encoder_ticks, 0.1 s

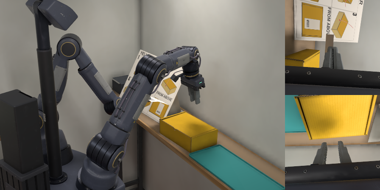R joints -13 34 -3 64 -23 75 26, 594 -201 196, 20 -5 -98, 22 98 0, 25. L joints -60 39 -20 123 56 -60 -122, 504 4 168, 98 5 -18, 18 -4 98, 0. Torso joints 457. Base. Camera -830 -1256 939, 66 64 -38, 69 -72 -1
1895,2433,2009,2776,1786,2907,2343,25,1360,2492,1822,3451,2688,1363,659,0,457,0,0,2048

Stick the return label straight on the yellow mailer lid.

1895,2433,2009,2776,1786,2907,2343,25,1328,2564,1850,3350,2786,1372,596,0,457,0,0,2048
